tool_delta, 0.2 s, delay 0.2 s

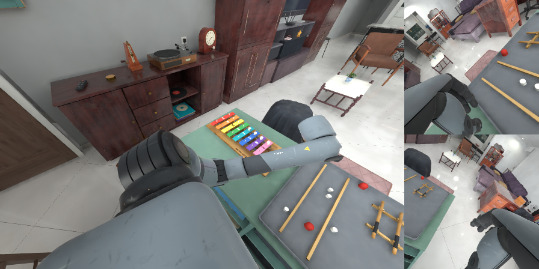R 488 211 -389, 0 100 0, 88 0 47, 96, tips 17 -13 122, 29 106 123, 6 107 125, -18 107 121. L 448 482 328, -1 100 -1, -91 -1 -43, 20, tips 17 -29 123, 25 -65 125, 6 -65 125, -13 -40 66. Base. Head 62 46. Camera 576, 0 72 70, 100 0 0

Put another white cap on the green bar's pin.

R500500500500500500500t500500500 L591478512500500509501t500500500i500500500m500500500r500500500 B500500500
